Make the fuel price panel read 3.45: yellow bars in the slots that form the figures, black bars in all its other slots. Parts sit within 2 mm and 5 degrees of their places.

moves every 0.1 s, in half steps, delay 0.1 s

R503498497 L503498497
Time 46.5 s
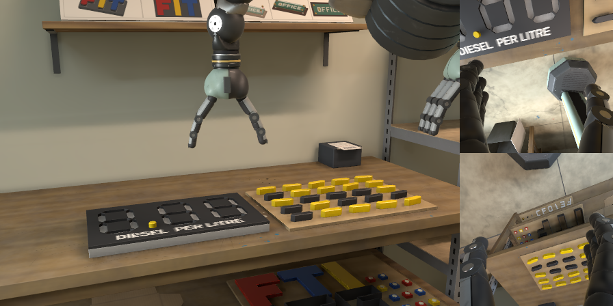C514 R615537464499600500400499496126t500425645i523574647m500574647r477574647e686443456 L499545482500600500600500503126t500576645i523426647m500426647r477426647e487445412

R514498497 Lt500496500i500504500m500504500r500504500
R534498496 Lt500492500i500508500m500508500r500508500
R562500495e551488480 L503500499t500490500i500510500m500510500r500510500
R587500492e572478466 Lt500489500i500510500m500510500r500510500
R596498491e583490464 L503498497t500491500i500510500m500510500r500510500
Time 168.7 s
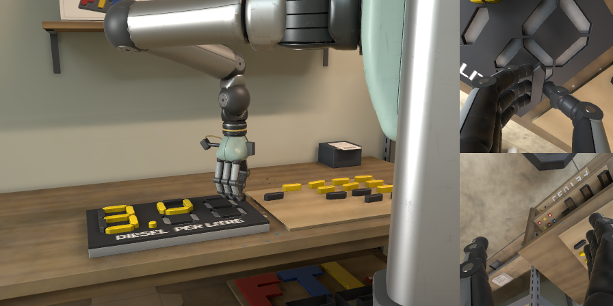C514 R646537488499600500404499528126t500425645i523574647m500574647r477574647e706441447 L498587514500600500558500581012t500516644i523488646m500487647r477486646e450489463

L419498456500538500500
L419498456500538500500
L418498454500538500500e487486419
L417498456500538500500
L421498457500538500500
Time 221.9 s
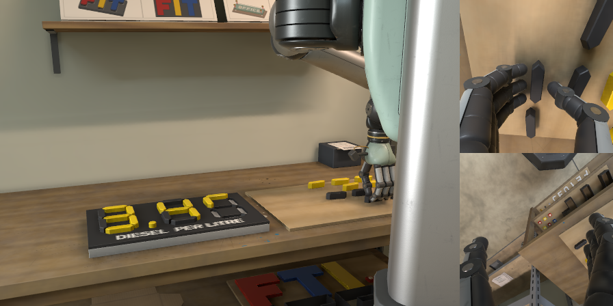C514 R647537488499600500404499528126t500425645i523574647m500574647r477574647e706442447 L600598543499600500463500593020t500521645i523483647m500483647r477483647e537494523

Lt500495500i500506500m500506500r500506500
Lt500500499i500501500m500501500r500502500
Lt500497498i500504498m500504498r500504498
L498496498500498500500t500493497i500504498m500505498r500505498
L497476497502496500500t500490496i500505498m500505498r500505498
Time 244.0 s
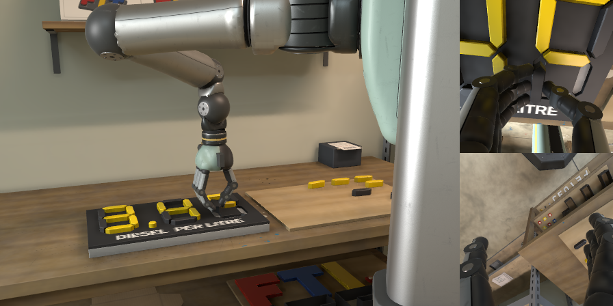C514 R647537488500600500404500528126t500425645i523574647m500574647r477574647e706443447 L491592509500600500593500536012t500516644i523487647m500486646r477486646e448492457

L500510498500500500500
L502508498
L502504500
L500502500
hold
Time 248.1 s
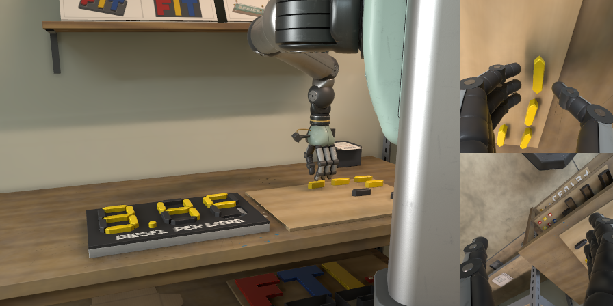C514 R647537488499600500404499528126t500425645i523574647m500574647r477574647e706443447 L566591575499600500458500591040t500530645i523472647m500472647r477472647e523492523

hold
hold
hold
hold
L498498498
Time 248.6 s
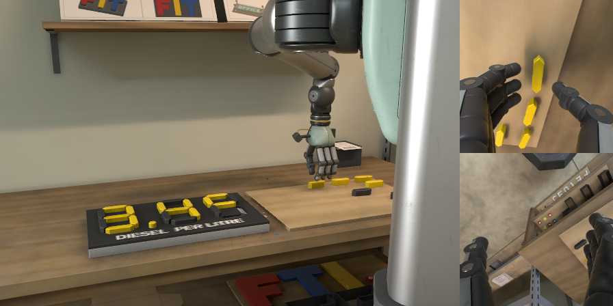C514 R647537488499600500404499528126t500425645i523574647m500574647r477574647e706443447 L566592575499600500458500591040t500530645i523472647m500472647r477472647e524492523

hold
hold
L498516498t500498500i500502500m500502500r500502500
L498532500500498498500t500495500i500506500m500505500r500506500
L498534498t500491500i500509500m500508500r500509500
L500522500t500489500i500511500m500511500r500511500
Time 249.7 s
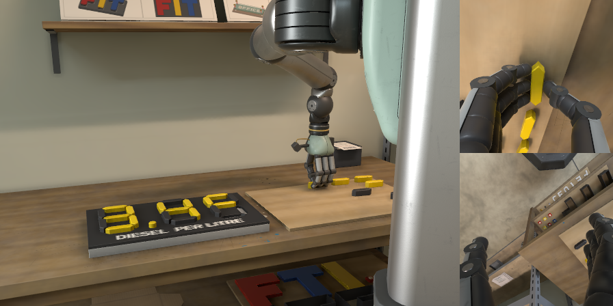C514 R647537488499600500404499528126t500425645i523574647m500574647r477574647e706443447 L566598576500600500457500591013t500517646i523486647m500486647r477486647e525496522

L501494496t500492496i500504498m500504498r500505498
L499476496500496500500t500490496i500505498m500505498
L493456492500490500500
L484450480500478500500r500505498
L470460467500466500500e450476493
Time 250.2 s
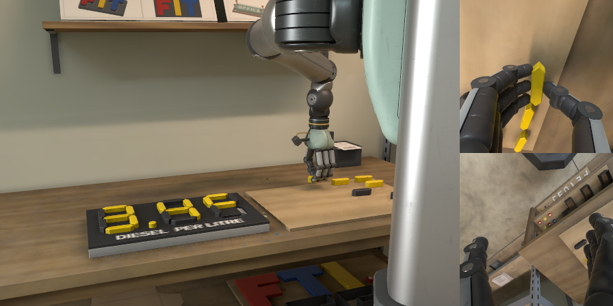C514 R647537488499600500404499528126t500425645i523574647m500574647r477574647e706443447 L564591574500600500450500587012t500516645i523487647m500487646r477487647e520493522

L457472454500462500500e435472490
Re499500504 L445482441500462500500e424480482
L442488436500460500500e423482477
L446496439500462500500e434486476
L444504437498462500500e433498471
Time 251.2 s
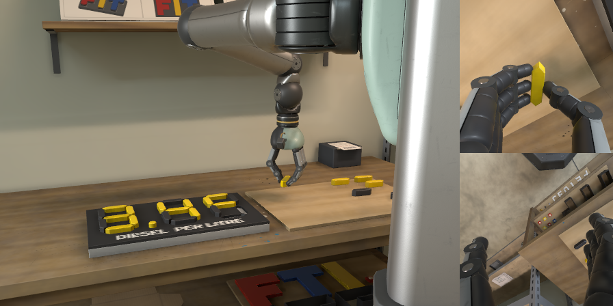C514 R647537488499600500404499528126t500425645i523574647m500574647r477574647e706443446 L536587544500600501405500531012t500516645i523487647m500487646r477487647e480488505

L446498439500462500500
L446498439498462500500
L447498440498462500500
L446498437500462502500
L446498439500462502500
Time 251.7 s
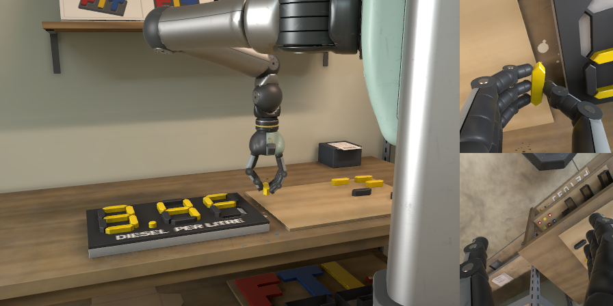C514 R647537488499600500404499528126t500425645i523574647m500574647r477574647e706443447 L521587527500600500400500495012t500516645i523487647m500487646r477487647e464490490

L449498442500462500500
L459498452500464500500
L472498467500470500500
L487498483498484500500
L497498493498494500500
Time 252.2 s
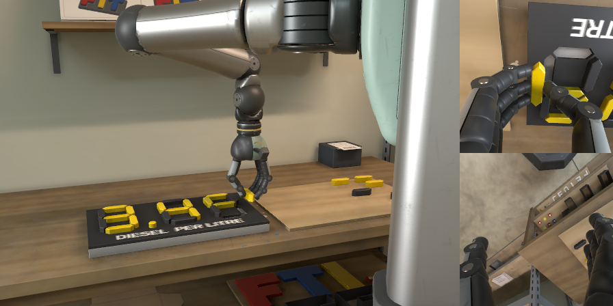C514 R647537488500600500404499528126t500425645i523574647m500574647r477574647e706443447 L511587517500600500406500467012t500516645i523487647m500487646r477487647e456490477

hold
hold
Re501494506 L489506494500502500500e499492496
L478512489502504500500
L480518490
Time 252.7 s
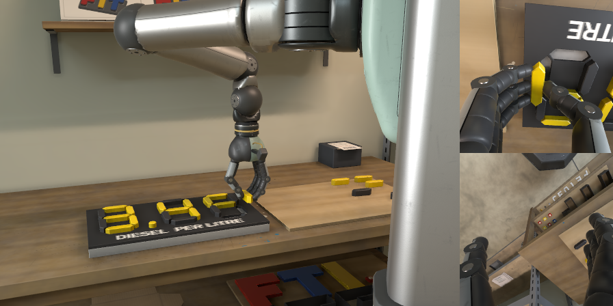C514 R647536488500600500404500528126t500425645i523574647m500574647r477574647e706442447 L509589516500600500405500468012t500516645i523487647m500487646r477487647e455489475

L491520494
L498518498
L500514498
L502510498
L503508497
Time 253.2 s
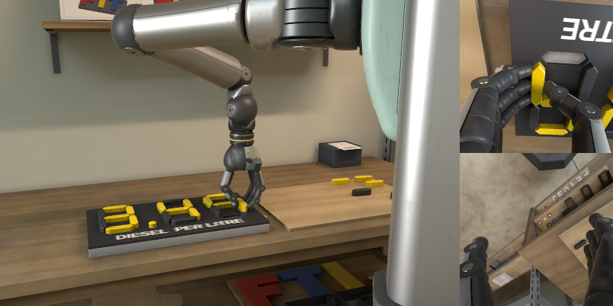C514 R647537488500600500404500528126t500425645i523574647m500574647r477574647e706442447 L507594516500600500405500468012t500516645i523487647m500487646r477487647e455490475

hold
L501502494
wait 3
L500500498t500495498i500502499m500502499r500503499
Lt500499500i500501500m500501500r500501500
Lt500501500i500499500m500499500r500499500
Lt500501500
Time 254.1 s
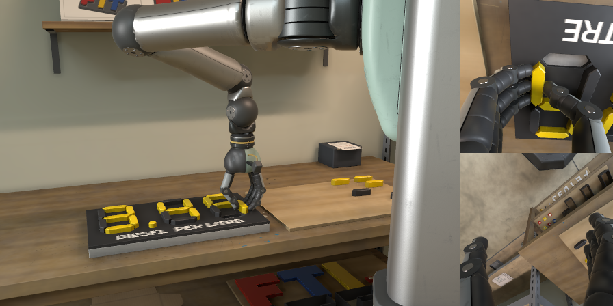C514 R647537488500600500404499528126t500425645i523574647m500574647r477574647e706442447 L507595516500600500405500468013t500517645i523486646m500486646r477487647e455490475

Lt500501500i500499500m500499500r500498500
Lt500502500i500498500m500498500r500498500
Lt500506500i500494500m500494500r500494500
L500496498t500511500i500488500m500489500r500488500
L502478500500504500500t500516500i500483500m500484500r500483500
L507460504500510500500t500511500i500489500m500489500r500488500
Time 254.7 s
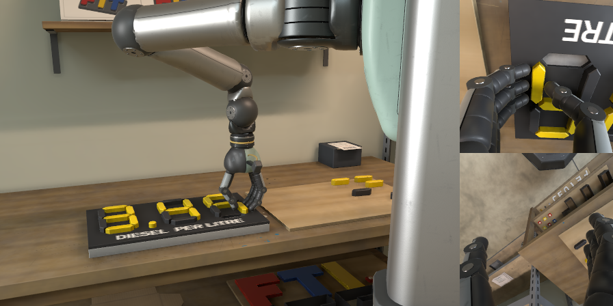C514 R647537488500600500404500528126t500425645i523574647m500574647r477574647e706442447 L507594516500600500405500468027t500524645i523479646m500479646r477479646e455490475

L526460512500522500500t500504500i500496500m500495500r500495500
L546474522500532502500r500501500
L568486537500536502500m500501500
L580492546500534500500e556496584
L588494549500536500500t500499500e566496586
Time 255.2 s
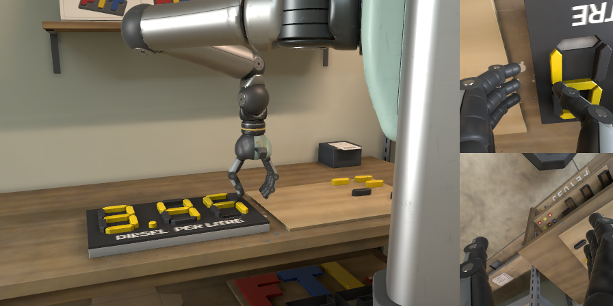C514 R647537488500600500404500528126t500425645i523574647m500574647r477574647e706442447 L521587524500600500400500496041t500530645i523472646m500471646r477472646e463489489

L584496547500536500500e571496581
L585498545500536500500
L584496547500536500500
L584498547500536500500
L588498549502536500500
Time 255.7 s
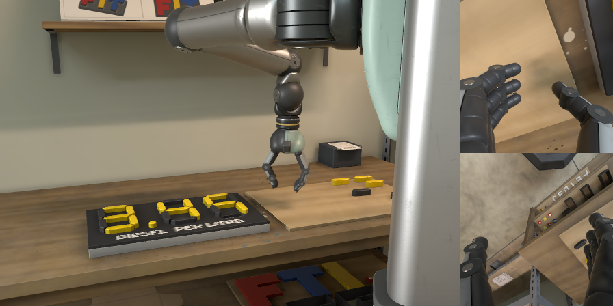C514 R647537488500600500404500528126t500425645i523574647m500574647r477574647e706442447 L542587536500600499404500527041t500530645i523472646m500472646r477472646e484489508

L586498547502536500500
L586498547500536498500
L584498547500536498500e591492542
L584498547500536500500e602476538
L584496547502536500500e604476530
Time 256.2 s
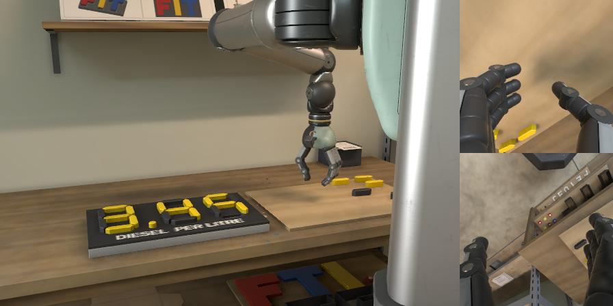C514 R647537488500600500404500528126t500425645i523574647m500574647r477574647e706442447 L565587550500600499419500558041t500530645i523472646m500472646r477472646e509487520

L584496547502536500500e601492524
L586498547500536500500e608500519
L584498549500536500500e612502512
L584498549502536498500e612504501
L586500547502536498500
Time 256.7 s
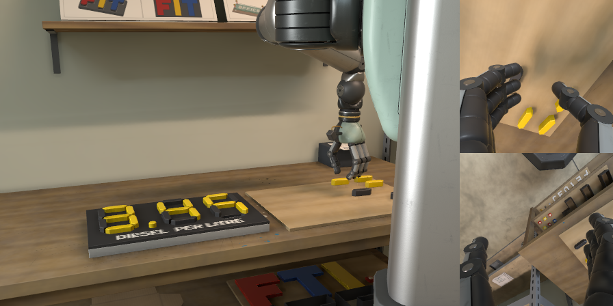C514 R647537488500600500404499528126t500425645i523574647m500574647r477574647e706442447 L588587563499600499443500582041t500530645i523472646m500472646r477472646e538485523

L581506544500534500500
L579516543500534500500
L562522536502530500500e635546453
L546520526502528498500e607548451
L521508515502518498500
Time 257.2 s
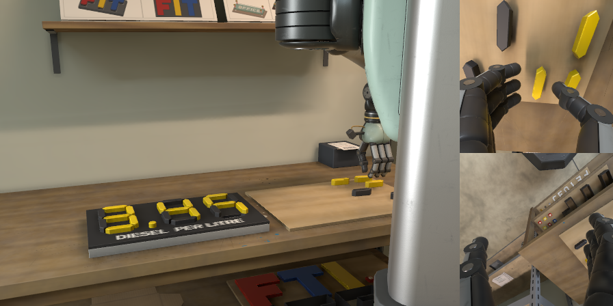C514 R647537488499600500404499528126t500425645i523574647m500574647r477574647e706442447 L609591575499600499471501596041t500530645i523472646m500472646r477472646e571494514

L505502503502508498500
hold
hold
hold
hold
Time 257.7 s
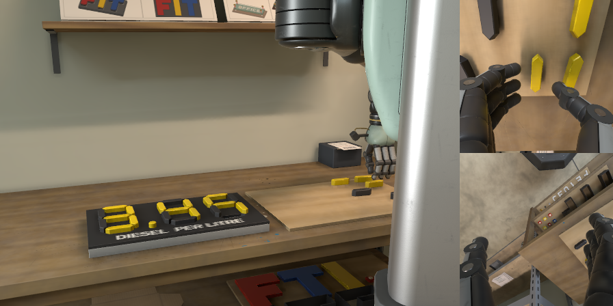C514 R647537488499600500404499528126t500425645i523574647m500574647r477574647e706442447 L611592576500600500477500597041t500530645i523472646m500472646r477472646e574496512

hold
L491496492
hold
hold
hold
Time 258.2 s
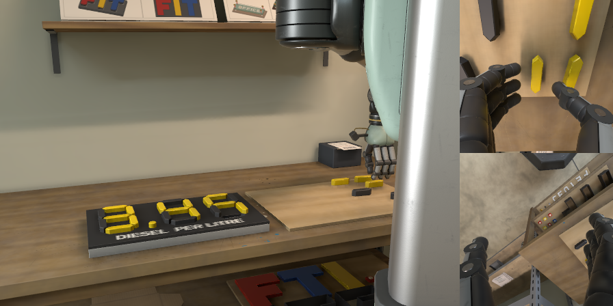C514 R647537488499600500404499528126t500425645i523574647m500574647r477574647e706442447 L610592576500600500477500597041t500530645i523472646m500472646r477472646e572495513

hold
L497516493t500498500i500502500m500502500r500503500
L497532493500498500500t500494500i500506500m500506500r500506500
L497532495t500491500i500509500m500509500r500509500
L498520498t500489500i500511500m500511500r500511500
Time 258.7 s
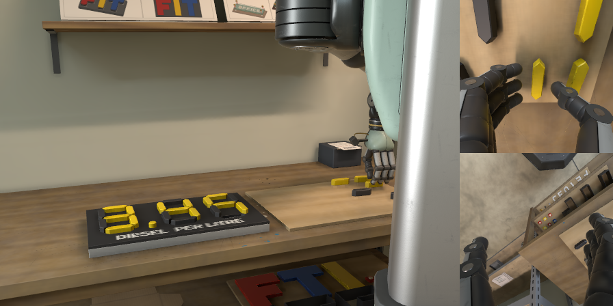C514 R647537488499600500404499528126t500425645i523574647m500574647r477574647e706442447 L610597576500600500476500597032t500526645i523476646m500476646r477477646e575500511

L497510495t500488500i500512500m500512500r500512500
Lt500496500i500501500m500501500r500501500
L495498495t500496498i500502499m500502499r500502499
Lt500493498i500503499m500503499r500504499
Lt500490497i500506499m500506499r500506499
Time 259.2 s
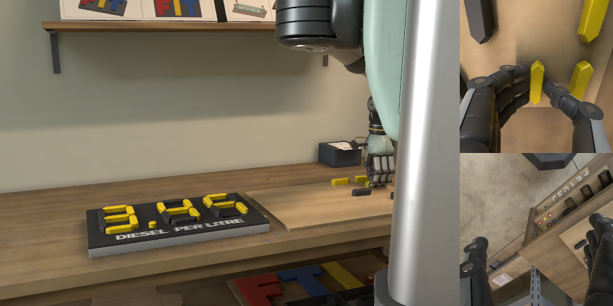C514 R647537488499600500404499528126t500425645i523574647m500574647r477574647e706442447 L611599576500600500476500597013t500516644i523485646m500485646r477486646e576502510

L495494495
L493474492
L486456489500498500500i500505498m500505498r500506498
L468454479
L448462464500498500500
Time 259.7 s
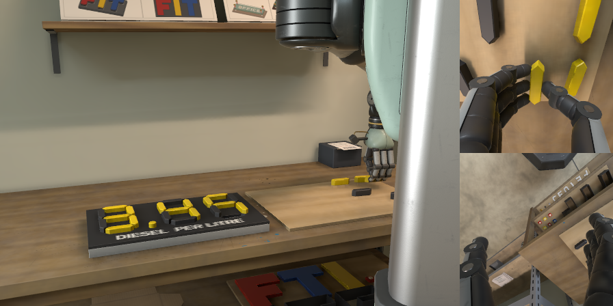C514 R647537488499600500404499528126t500425645i523574647m500574647r477574647e706442447 L607591573500600500475500597012t500515644i523486646m500486646r477486647e567493516

L430468452
L418478442
L413488438500498500500
L411496436
L415500437498498500500
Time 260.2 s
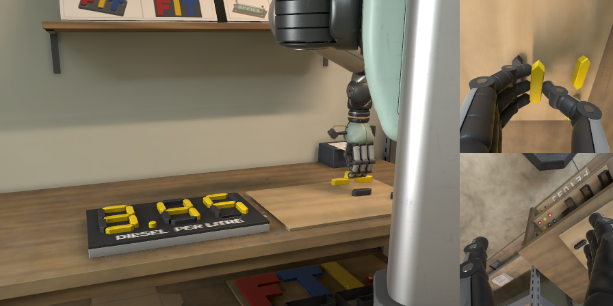C514 R647537488499600500404499528126t500425645i523574647m500574647r477574647e706442447 L587587560500600501473498596012t500515644i523486646m500486646r477486647e530484523

L413500438
L414500441
L414498441498498500500
L414498441
L413498440
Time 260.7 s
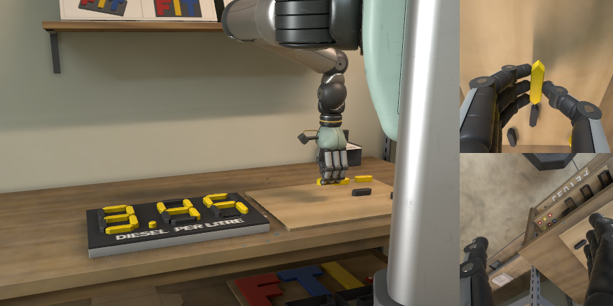C514 R647537488499600500404499528126t500425645i523574647m500574647r477574647e706442447 L564587544500600501471499596012t500515644i523486646m500486646r477486647e503483518

L413498438498498502500
L413498438
L414500441500498500500
L414500441500498500500
L415498441
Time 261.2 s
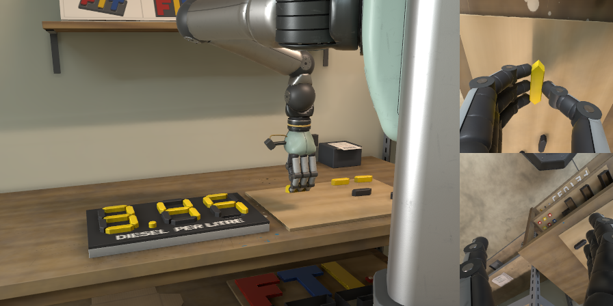C514 R647537488499600500404499528126t500425645i523574647m500574647r477574647e706442447 L540587528500600501470499595012t500515644i523486646m500486646r477486647e478484504

L414498441500498500500
L416498441500496500500
L415498439
L415498439
L420498444500498502500
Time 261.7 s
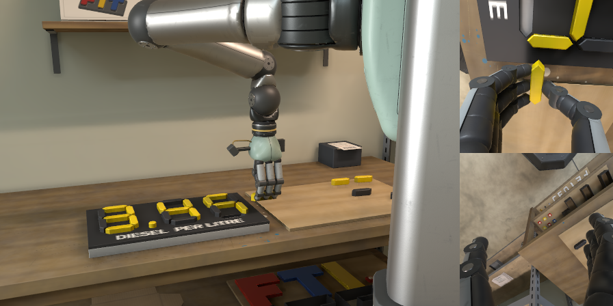C514 R647537488499600500404499528126t500425645i523574647m500574647r477574647e706442447 L516587513500600501468499595012t500515644i523486646m500486646r477486647e457487479

L436498456
L458498468
L479498483
hold
L500498498
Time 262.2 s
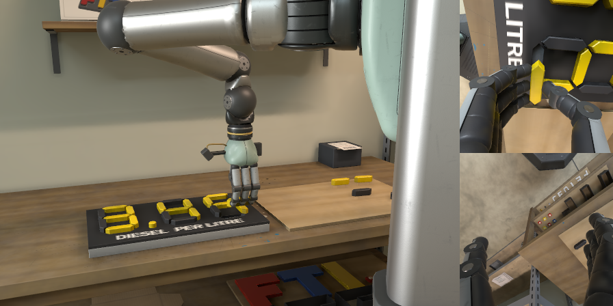C514 R647537488500600500404499528126t500425645i523574647m500574647r477574647e706442447 L506587506500600501467499594012t500515644i523486646m500486646r477486647e451489466

hold
L501498496500498500500
hold
L497502495
L487510493
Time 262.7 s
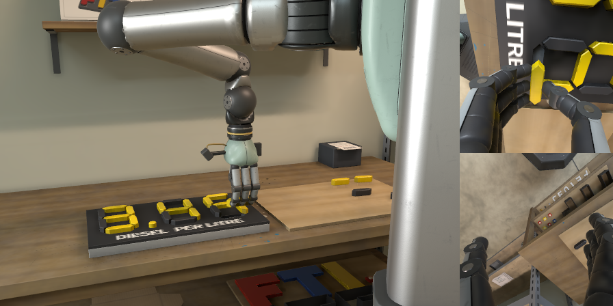C514 R647537488500600500404500528126t500425645i523574647m500574647r477574647e706442447 L505588505500600500466500594012t500515644i523486646m500486646r477486647e451489466

L483516492
L487518493
L493518494
L499516496
L503514497
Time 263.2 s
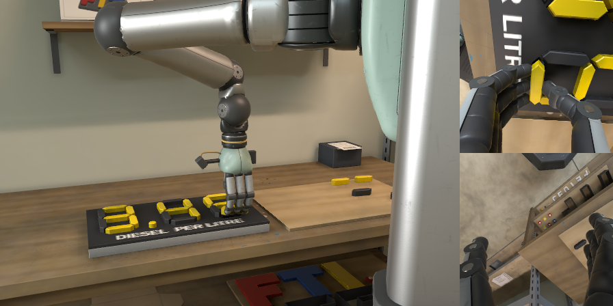C514 R647537488500600500404500528126t500425645i523574647m500574647r477574647e706442447 L502593504500600500466500594012t500515644i523486646m500486646r477486647e450490464

L502510498
L500506498
hold
L499500496
hold
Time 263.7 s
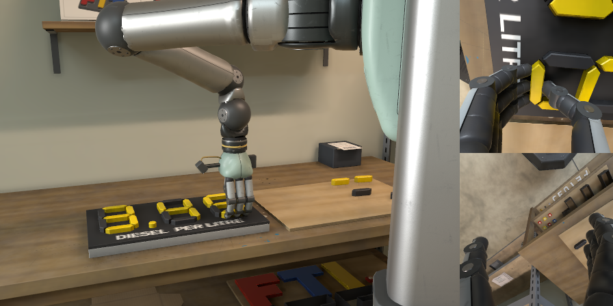C514 R647537488500600500404499528126t500425645i523574647m500574647r477574647e706442447 L502595504500600500466499594012t500515644i523486646m500486646r477487646e451490464

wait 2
L500500498t500496498i500502499m500502499r500502499
L502500498t500501500i500501500m500501500r500501500
Li500499500m500499500r500499500
hold
Lt500501500i500498500m500498500r500498500
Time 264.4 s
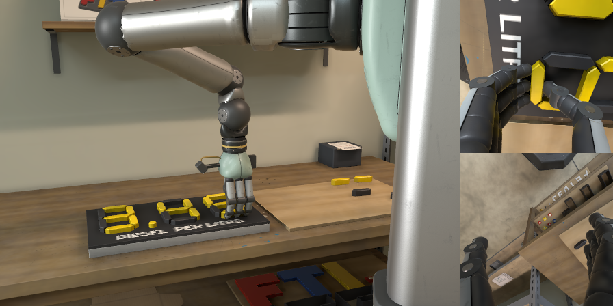C514 R647537488500600500404500528126t500425645i523574647m500574647r477574647e706442447 L502595504500600500466499594014t500517644i523485646m500485646r477486646e451490464

Lm500498500r500498500
Lt500506500i500495500m500495500r500493500
L502496498t500511500i500491500m500491500r500488500
L502476498t500516500i500489500m500486500r500483500
L508454502t500512500m500490500r500489500
